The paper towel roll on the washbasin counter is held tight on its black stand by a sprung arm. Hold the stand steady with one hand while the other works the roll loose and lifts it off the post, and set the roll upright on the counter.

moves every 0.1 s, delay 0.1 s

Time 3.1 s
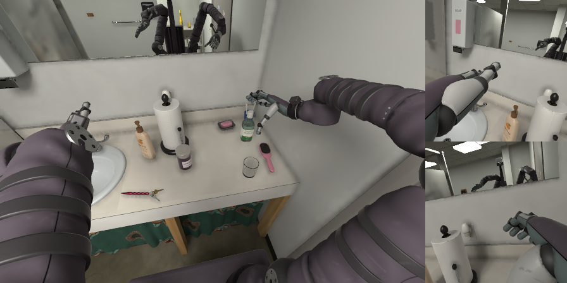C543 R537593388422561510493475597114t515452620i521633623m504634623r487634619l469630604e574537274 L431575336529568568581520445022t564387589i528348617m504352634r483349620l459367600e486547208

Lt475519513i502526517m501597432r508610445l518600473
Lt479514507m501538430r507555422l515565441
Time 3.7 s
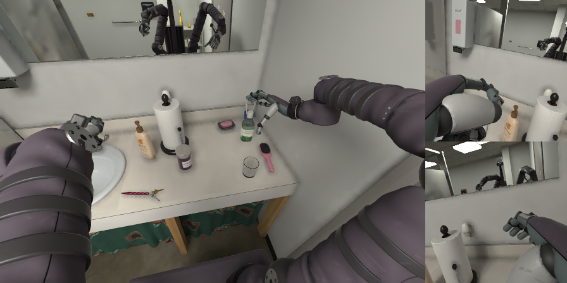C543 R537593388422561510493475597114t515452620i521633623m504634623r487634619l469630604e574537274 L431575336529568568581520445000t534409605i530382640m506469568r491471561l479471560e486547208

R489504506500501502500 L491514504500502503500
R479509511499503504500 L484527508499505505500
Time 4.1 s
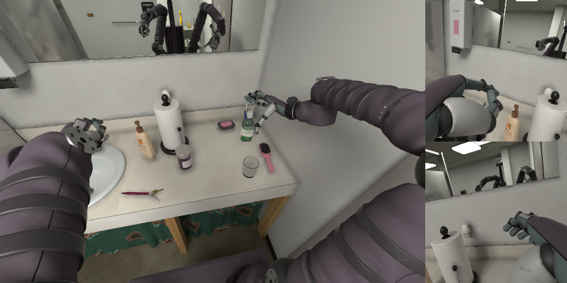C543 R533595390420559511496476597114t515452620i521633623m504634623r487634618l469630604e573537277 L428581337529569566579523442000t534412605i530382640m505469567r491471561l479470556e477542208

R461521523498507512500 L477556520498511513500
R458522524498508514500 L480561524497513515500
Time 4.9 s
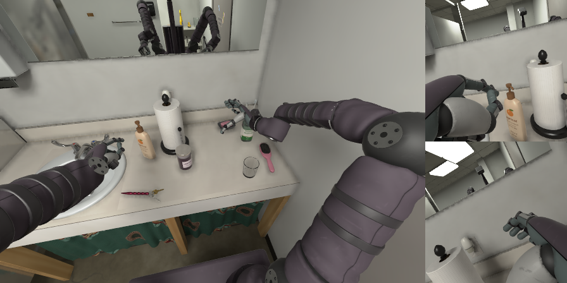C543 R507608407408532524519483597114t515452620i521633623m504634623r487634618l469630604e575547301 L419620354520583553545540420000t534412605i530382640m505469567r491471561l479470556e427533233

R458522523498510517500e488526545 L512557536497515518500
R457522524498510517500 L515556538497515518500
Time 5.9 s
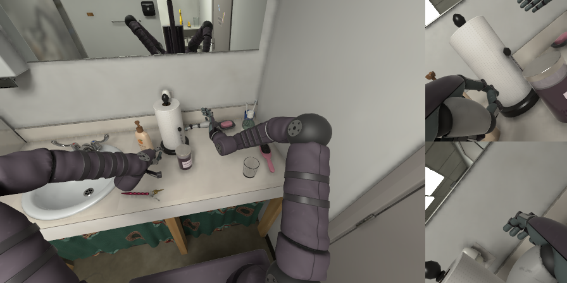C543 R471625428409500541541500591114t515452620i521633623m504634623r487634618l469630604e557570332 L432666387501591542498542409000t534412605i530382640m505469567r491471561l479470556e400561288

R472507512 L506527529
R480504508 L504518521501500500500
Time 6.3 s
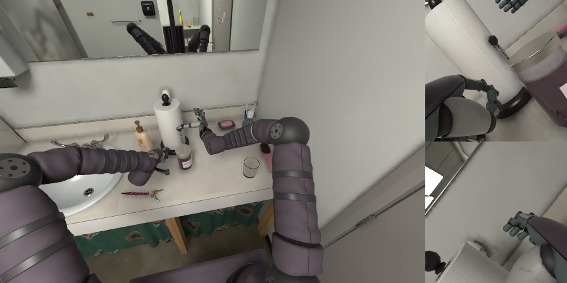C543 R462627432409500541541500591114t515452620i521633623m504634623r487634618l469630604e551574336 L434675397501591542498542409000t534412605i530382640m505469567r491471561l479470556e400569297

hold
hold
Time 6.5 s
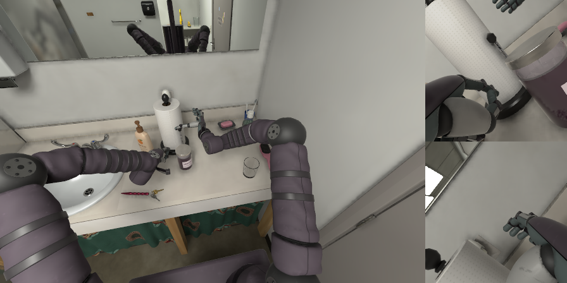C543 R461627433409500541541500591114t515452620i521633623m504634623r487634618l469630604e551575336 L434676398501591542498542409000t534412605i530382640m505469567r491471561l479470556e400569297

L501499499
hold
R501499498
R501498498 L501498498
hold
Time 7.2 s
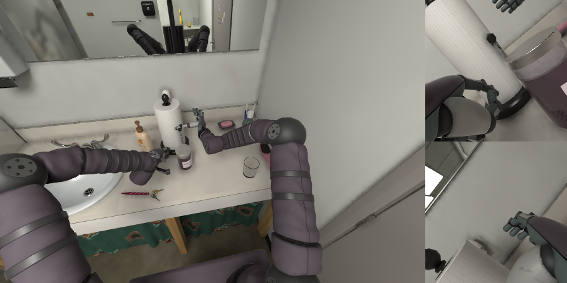C543 R461627432409500542542500591114t515452620i521633623m504634623r487634618l469630604e551574336 L434675398501591542498542409000t534412605i530382640m505469567r491471561l479470556e400569297

hold
R493499502 L501504507
R486499505 L502509515
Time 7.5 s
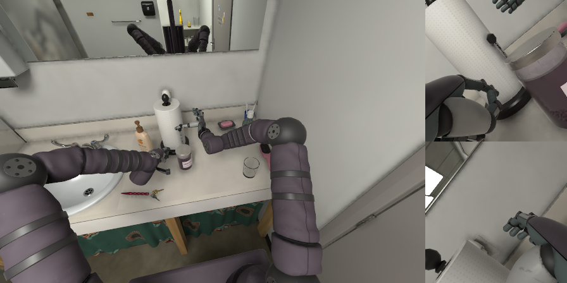C543 R461627432409500541541500591114t515452620i521633623m504634623r487634618l469630604e551574336 L434675398501591542498542409000t534412605i530382640m505469567r491471561l479470556e400569298

R477500508 L502515521
R473500511 L501518523
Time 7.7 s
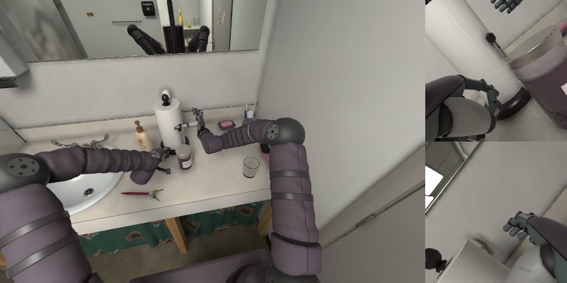C543 R459627434409500541541500591114t515452620i521633623m504634623r487634618l469630604e549576337 L434677401501591542498542409000t534412605i530382640m505469567r491471561l479470556e401572301

R470500512 L501523518
R469499513e479518509 L501526512
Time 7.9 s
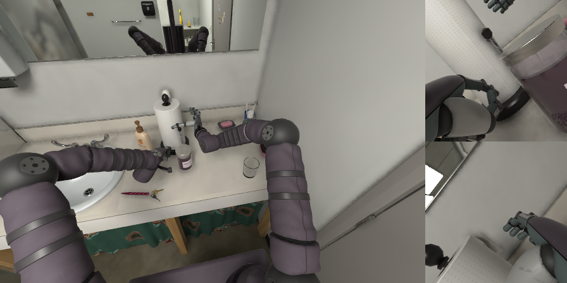C543 R454627435409500541541500591114t515452620i521633623m504634623r487634618l469630604e545578338 L434681404501591542498542409000t534412605i530382640m505469567r491471561l479470556e402575303

R468499513 L501524505
R469499513 L500518501
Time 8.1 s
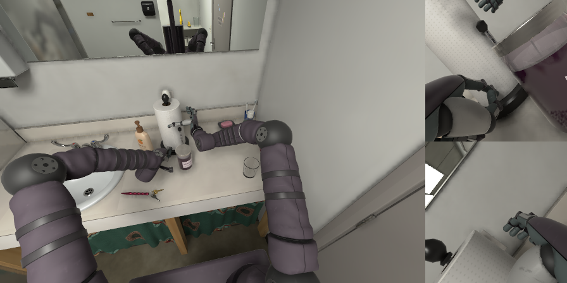C543 R449628438409500541541500591114t515452620i521633623m504634623r487634618l469630604e542581340 L435685406501591542498542409000t534412605i530382640m505469567r491471561l479470556e402579306

R473499513 L500510499
R478499511 L500506498
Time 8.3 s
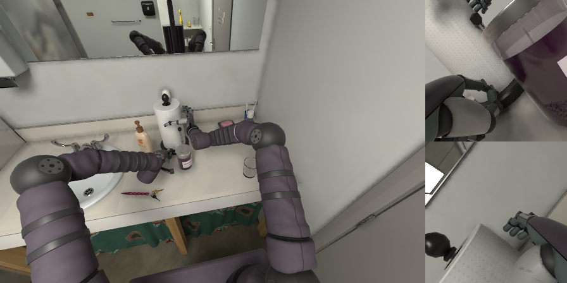C543 R444627440409500541541500591114t515452620i521633623m504634623r487634618l469630604e538584340 L435688407501591542498542409000t534412605i530382640m505469567r491471561l479470556e401581307

R485499508 L500504497
R490499505 Li499502501
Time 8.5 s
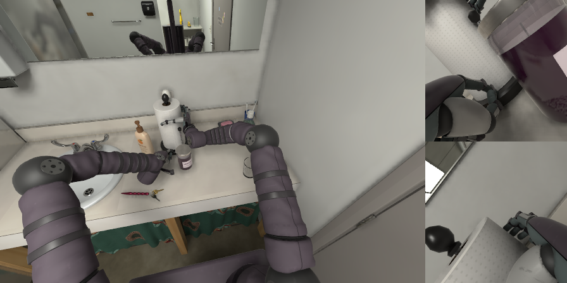C543 R440628442409500541541500591114t515452620i521633623m504634623r487634618l469630604e536586341 L435689407501590543498543410000t534412605i530380639m505469567r491471561l479470556e401582307

L501502498
Li499505502
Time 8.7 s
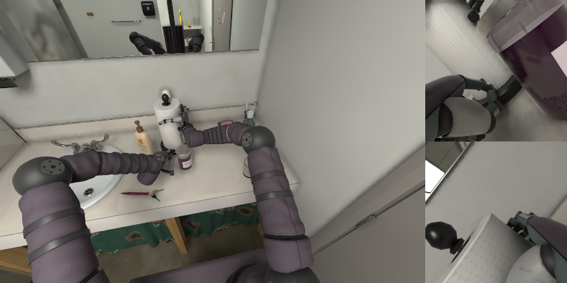C543 R438628443409500541541500591114t515452620i521633623m504634623r487634618l469630604e534586341 L435689406501590543498543410000t534412605i530379639m505469567r491471561l479470556e400582307

hold
hold
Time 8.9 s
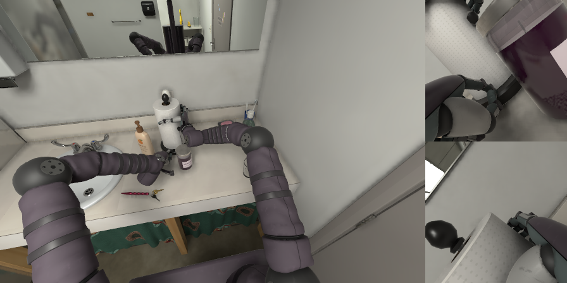C543 R438628444409500541541500591114t515452620i521633623m504634623r487634618l469630604e534587342 L435689407501590543498543410000t534412605i530379639m505469567r491471561l479470556e400582307

Li500507502
hold
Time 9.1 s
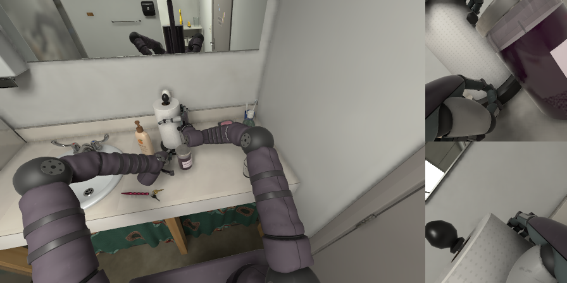C543 R438628444409500541541500591114t515452620i521633623m504634623r487634618l469630604e534587341 L435689407501590543498543410000t534412605i530379639m505469567r491471561l479470556e400582307

Li499508503
Li499508503
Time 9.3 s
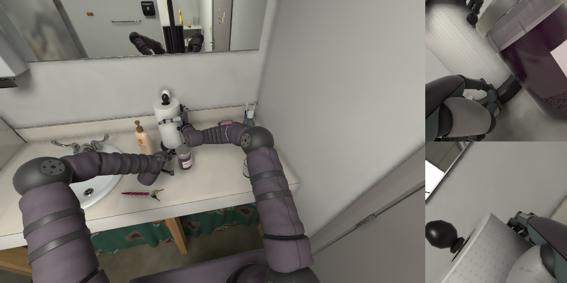C543 R438628444409500541541500591114t515452620i521633623m504634623r487634618l469630604e534586341 L435689407501590543498543410000t534412605i530380639m505469567r491471561l479470556e400582307

hold
Li499509503
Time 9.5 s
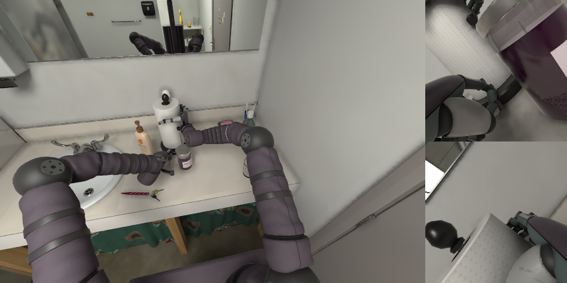C543 R438628444409500541541500591114t515452620i521633623m504634623r487634618l469630604e534586341 L435689407501590543498543410000t534412605i530380639m505469567r491471561l479470556e400582307

R500499499
Li499509503
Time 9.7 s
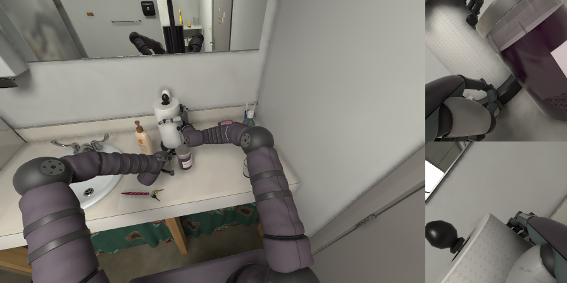C543 R438628444409500541541500591114t515452620i521633623m504634623r487634618l469630604e534586341 L435689407501590543498543410000t534412605i530381639m505469567r491471561l479470556e400582307

Li499509503
hold
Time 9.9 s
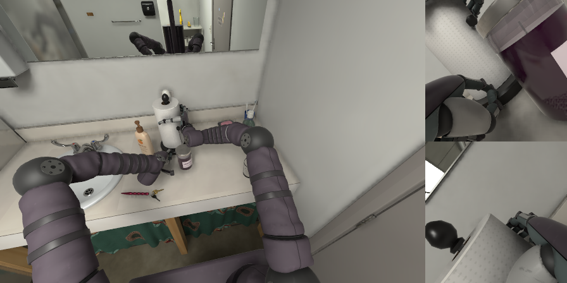C543 R438628444409500541541500591114t515452620i521633623m504634623r487634618l469630604e534587342 L435689407501590543498543410000t534412605i530381639m505469567r491471561l479470556e400582307

Li499510503
Rt500502503i500495504m500495504r500495504l501494506
Rt500512511i500488510m500488510r500488510l502487511
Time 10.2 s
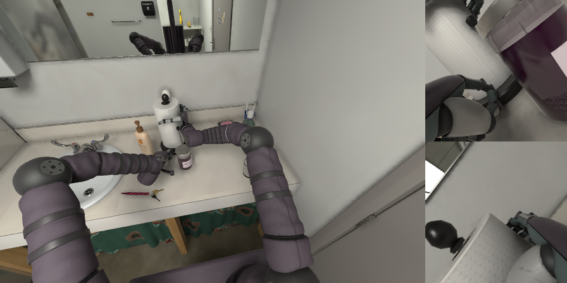C543 R438628444409500541541500591114t515452620i521633624m504633624r487634619l469630604e534587342 L435689407501590543498543410000t534412605i529382640m505469567r491471561l479470556e400582307

Ri500488510m500488510r500488510l502487510 L501503497i499509503
R501499499i500488509m500488509r500488509l500502499 L501504497
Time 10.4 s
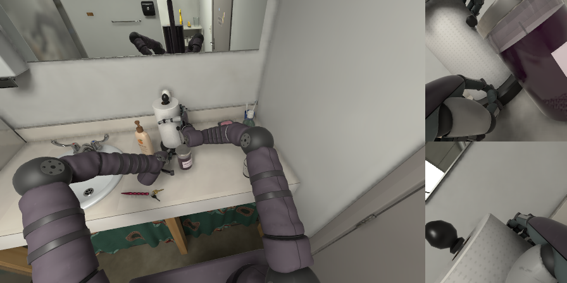C543 R438628444409500542542500591114t515460628i521625631m504625631r487626626l471620612e534587342 L435689407501590544498544410000t534412605i529382640m505469567r491471561l479470556e400582307

R501499500t500503502i500487508m500487508r500488508 L501505497
Ri500496501m500498500r500493504l500499500 Li499510504e499505502
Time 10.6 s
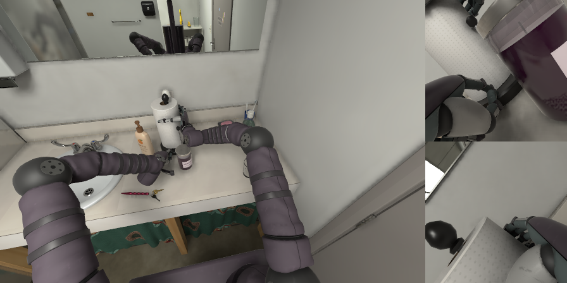C543 R438628444409500542542500591114t515463631i521619636m504619636r487619631l471621612e534587342 L435689407501590544498544410000t534412605i529382640m505469567r491471561l479470556e400583307

R500499500t499505502i499494500m500498498r500498500l500499500 L500505498
R500499500t500517507i499490501m500497498r500498500l500499501 L500505498
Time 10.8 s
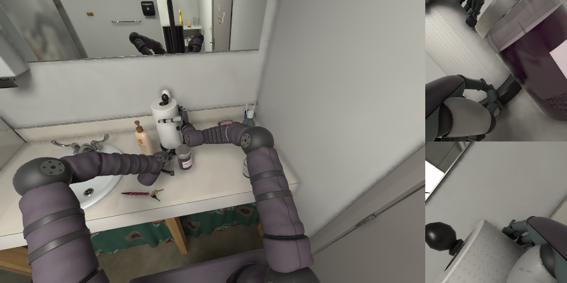C543 R438628444409500542542500591114t515464631i521616637m504617637r487615634l471620612e534587342 L435689407501590544498544410000t534412605i529381640m505469567r491471561l479470556e399583307

Rt500521508i500486502m500492500r500496501l500500501
R501499500l500499501
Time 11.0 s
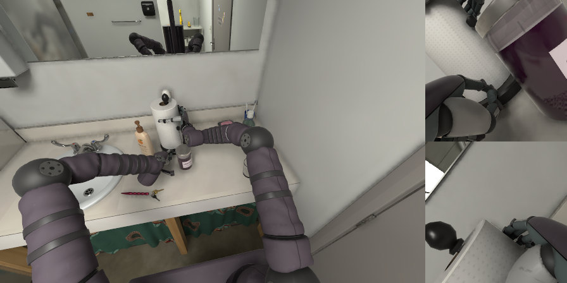C543 R438628444409500541541500591114t515469634i521614637m504615636r487615633l471621611e534587342 L435689407501590544498544410000t534412605i529380640m505469567r491471561l479470556e399584307

R502499500t500524508i500480505m500488504r500495501l500498501
Rl501491506 L500504497i499512504
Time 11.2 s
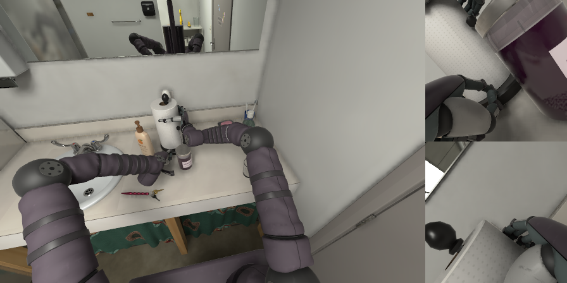C543 R438628444409500541541500591114t515471634i521612637m504613636r487613634l471618614e534587342 L435689407502590544498544410000t534412605i530380640m505469567r491471561l479470556e399584307

R503498499t500524508i500481505m500488504l501492505 Li499513504
R503498498t500527508i500481504m500488503
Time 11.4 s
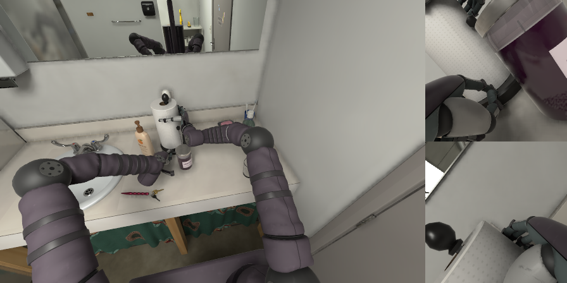C543 R439628444409500542542500591114t515472635i521610639m504611638r487611634l472612618e535587342 L435689407502590544498544410000t534412605i530380640m505469567r491471561l479470556e399584307

R503498498t500529508i500479503m500487502l500498501 Li499514504
R503499498t500529507i500479502m500486501r500498501l500498501 Li499515504
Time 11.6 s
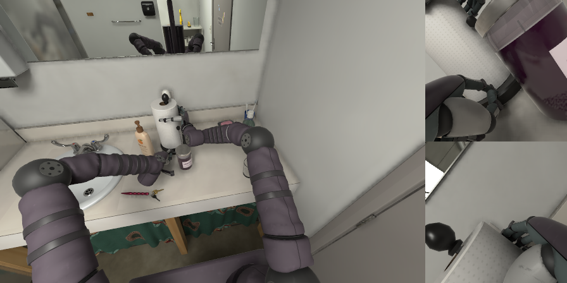C543 R439628444409500541541500591114t515474636i521609640m504609640r487610634l472609619e535586342 L435689407502590544498544410000t534412605i530380639m505469567r491471561l479470556e399584307

R503499498
Rt500527506i500479502m500486501r500491502l500496502 Li499515505
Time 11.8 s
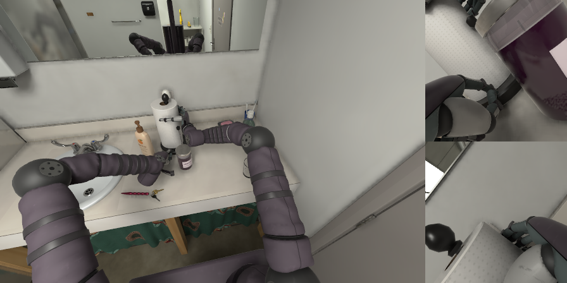C543 R439628444409500541541500591114t515476637i521608640m504608640r487610635l472608620e535586342 L435689407501590544498544410000t534412605i530381639m505469567r491471561l479470556e399584307

Li499515505
hold
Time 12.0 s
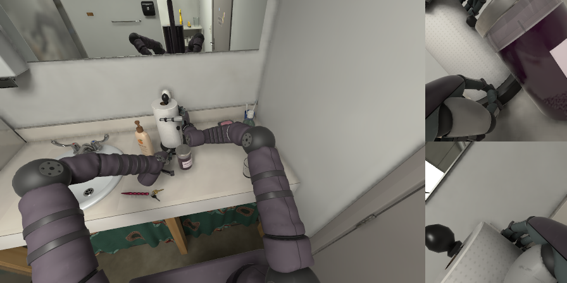C543 R440628444409500541541500591114t515478638i521607640m504607640r487607636l472605621e535586342 L435689407501590544498544410000t534412605i530381640m505469567r491471561l479470556e399584307

Li499516505
hold
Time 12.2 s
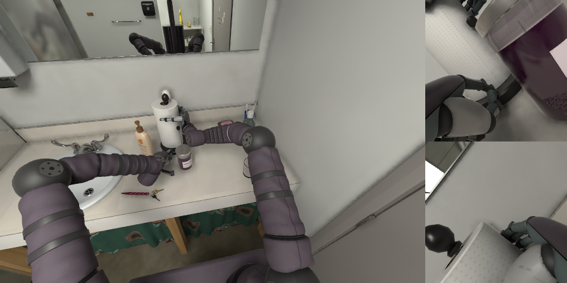C543 R440628444409500541541500591112t516479639i521606641m504606641r487606636l472604622e535586342 L435689407502590544498544410000t534412605i530381640m505469567r491471561l479470556e399584307

Rm500488500r501493501l500501500 Li498516505
hold
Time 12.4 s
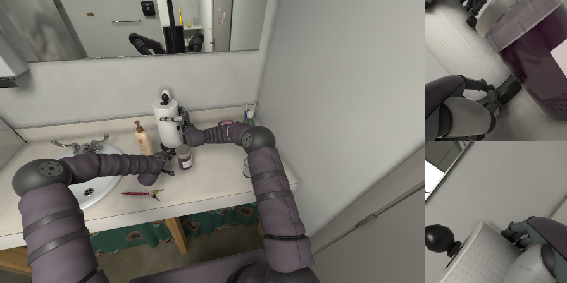C543 R440628444409500541541500591110t516480639i521605641m504605641r487605636l472604622e535586342 L435689407502590544498544410000t534412605i530381640m505469567r491471561l479470556e399584307

hold
Rt498521504r500494501 Li498516504
hold
Li498517504
hold
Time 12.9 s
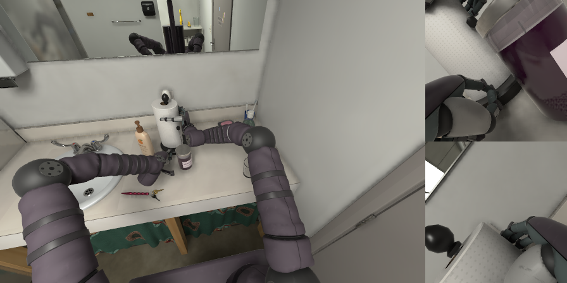C543 R440628444409500541541500591109t516480639i521604641m504605641r487604636l472603622e535586342 L435689407502590545498545411000t534412605i529382640m505469567r491471561l479470556e399584307

hold
hold
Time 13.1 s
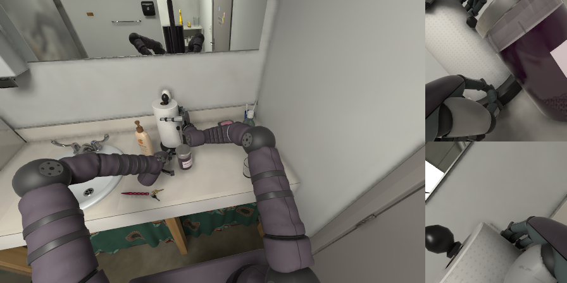C543 R440628444409500541541500591109t515480639i521604641m504605641r487604636l472603622e535586342 L435689407502589545498545411000t534412605i529383640m505469567r491471561l479470556e399584307

hold
Li499516505
Rt498520504r500494501
hold
Li498516505
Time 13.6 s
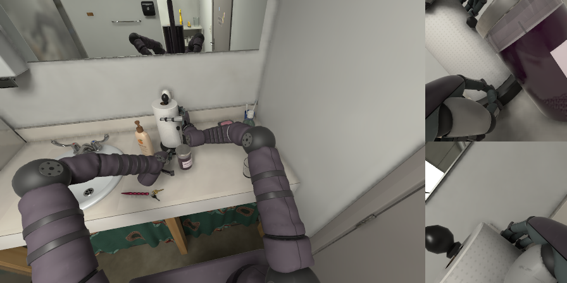C543 R440628444409500541541500591109t515480639i521604641m504604641r487604636l472603622e535586342 L435689407502589545498545411000t534412605i530383640m505469567r491471561l479470556e399584307

hold
hold
